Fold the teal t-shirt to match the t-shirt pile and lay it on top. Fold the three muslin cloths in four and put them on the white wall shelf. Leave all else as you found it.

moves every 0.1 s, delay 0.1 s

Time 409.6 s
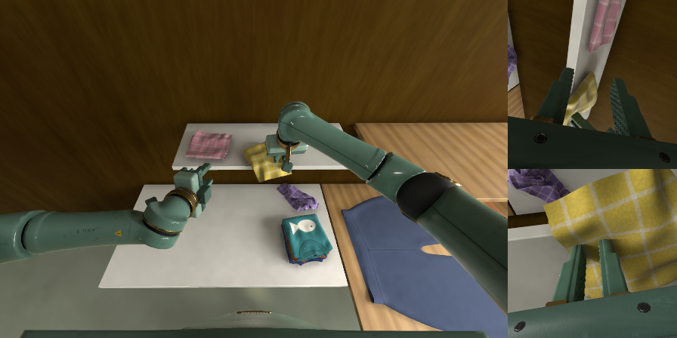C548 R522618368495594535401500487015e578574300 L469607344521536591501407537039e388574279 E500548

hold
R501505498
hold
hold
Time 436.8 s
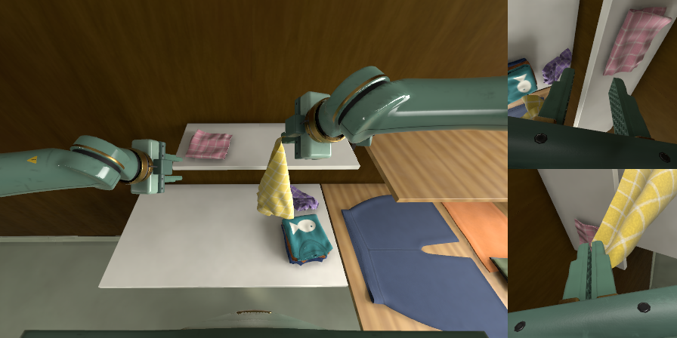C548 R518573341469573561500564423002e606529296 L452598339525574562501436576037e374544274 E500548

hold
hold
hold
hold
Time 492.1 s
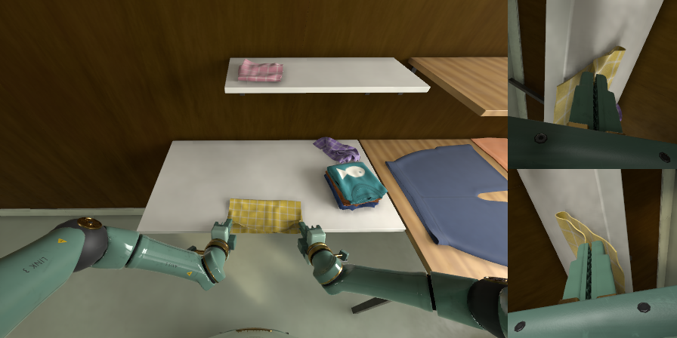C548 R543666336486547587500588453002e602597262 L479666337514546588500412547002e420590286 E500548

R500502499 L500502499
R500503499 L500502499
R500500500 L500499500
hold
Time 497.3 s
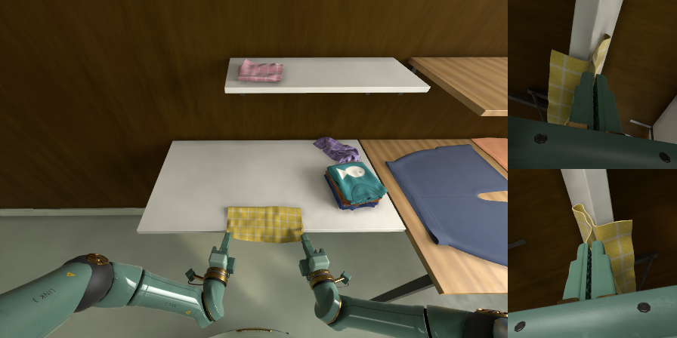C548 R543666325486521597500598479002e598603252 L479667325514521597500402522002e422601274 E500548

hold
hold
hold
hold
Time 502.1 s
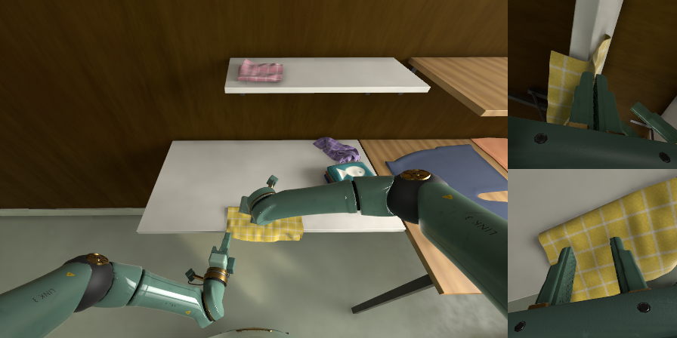C548 R498651342490588546598517489037e566572301 L479667325514521597500402522002e423601274 E500548

R478511509496495493500
R478515508497495493500
R478516508497495493500
R483514506497496494500
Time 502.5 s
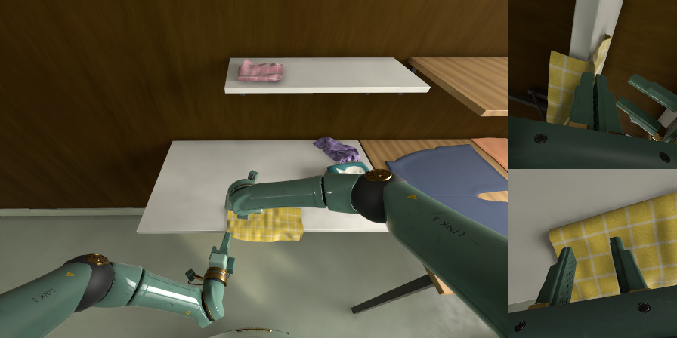C548 R489657346496592540600506496037e549574299 L479667325514521597500402522002e422601274 E500548

R488509504498497496500
R494505501500498498500
hold
hold
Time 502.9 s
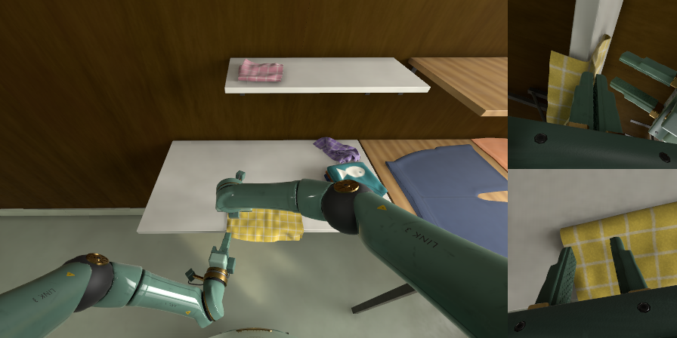C548 R484660347500593537600500500037e542576297 L479667325514521597500402522002e423601274 E500548

R500499500500500500500
hold
hold
R499502502
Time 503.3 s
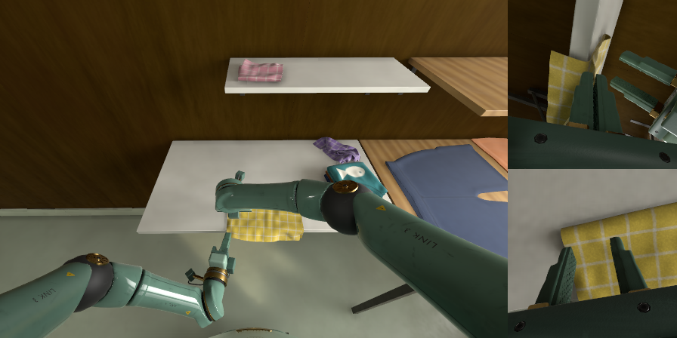C548 R484660347500593537600500500037e542576297 L479667325514521597500402522002e423601274 E500548

R498505505
R496507507
R496508507
R497509506
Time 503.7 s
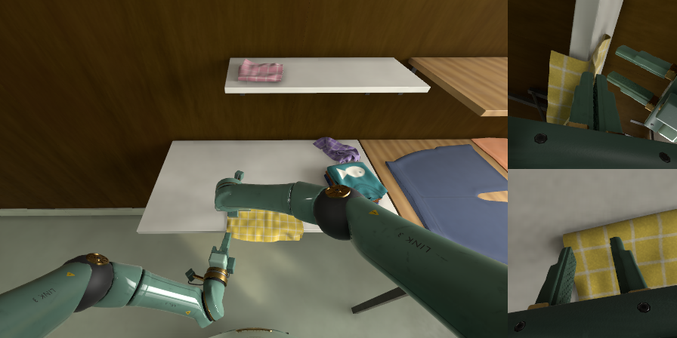C548 R483663350500593537600500500037e536577294 L479667325514521597500402522002e423601274 E500548

R498508505
R500508503500500499500
R500506502
R500505500
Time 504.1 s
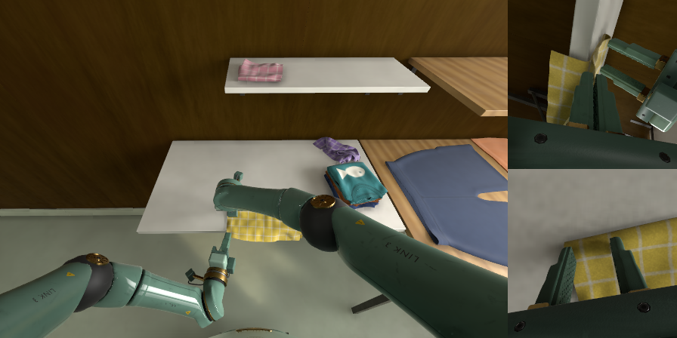C548 R483666351500593537600500500037e530579290 L479667325514521597500402522002e423601274 E500548

R500503500501500500500
R500502500
hold
hold
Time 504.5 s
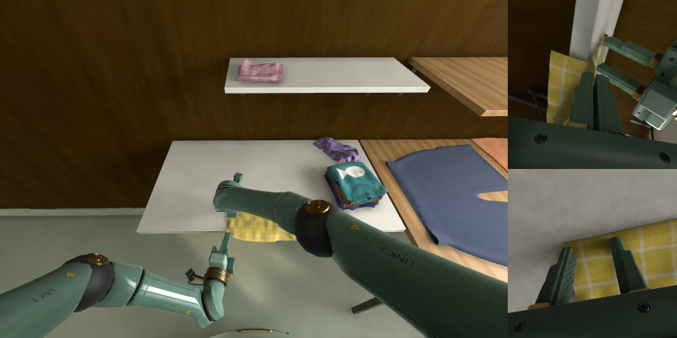C548 R483667351500593537600500500037e529580289 L479667325514521597500402522002e422601274 E500548

hold
hold
R500501500
R500502501
R500503501
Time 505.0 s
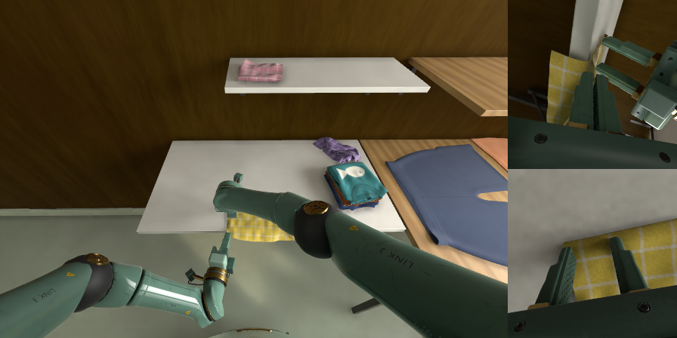C548 R483668352500593537600500500037e528580288 L479667325514521597500402522002e422601274 E500548

R500503501
hold
hold
hold
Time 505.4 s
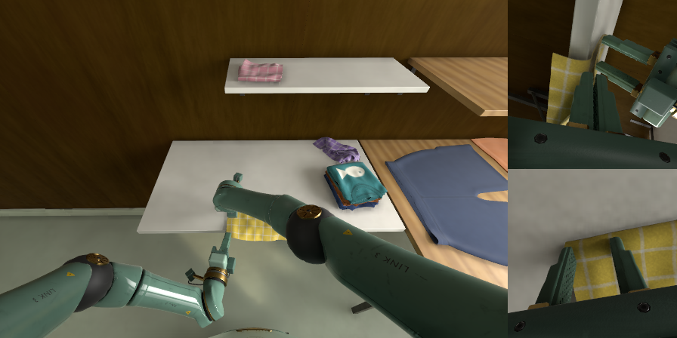C548 R482668352500593537600500500036e525580287 L479667325514521597500402522002e422601274 E500548

hold
R502502499
hold
hold
hold
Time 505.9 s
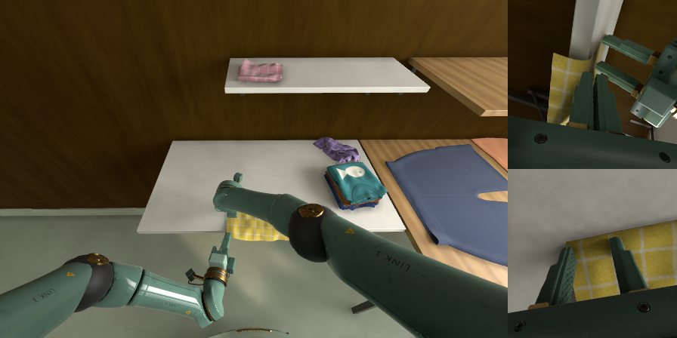C548 R482668352500593538600500500037e526580288 L479667325514521597500402522002e423601274 E500548

hold
hold
R501502499500500500497
hold
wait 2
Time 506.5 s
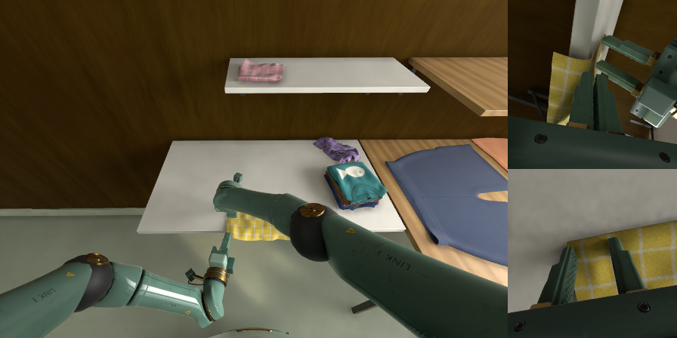C548 R482668352499593538600501500034e527580288 L479667325514521597500402522002e422601274 E500548

R502502500500500499496
hold
R502502499500500499495
hold
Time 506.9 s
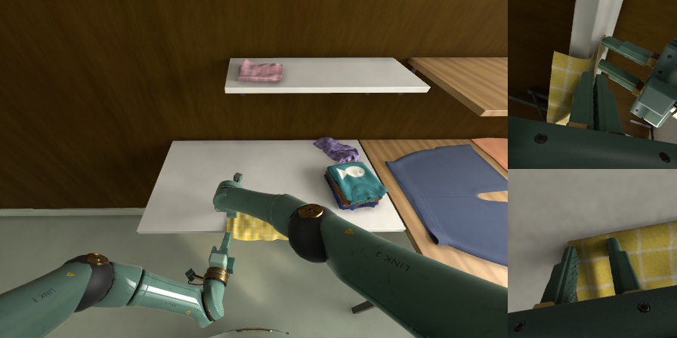C548 R482668352500593538600500500026e526580288 L479667325514521597500402522002e423601274 E500548

R502503500500500500496
hold
R503502499499501499496
hold
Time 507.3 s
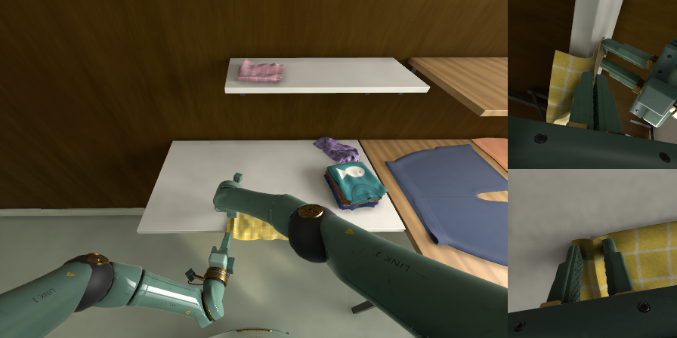C548 R482668352500593538600501500019e526580287 L479667325514521597500402522002e422601274 E500548

R502502499500500499495
hold
R502502499500500500496
hold
